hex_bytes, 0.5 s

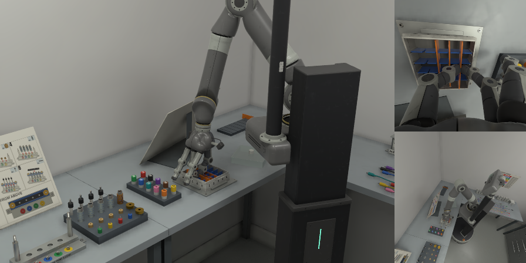R 13 923 1878, -8 99 -7, -68 -11 -73, 0, tips 0 -11 175, 30 97 176, 0 9 177, -30 102 174. Camera 976, 0 37 93, 100 -1 0

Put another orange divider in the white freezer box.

7FE8037E4800800800FE38007188658008008008009578AD8007B4832
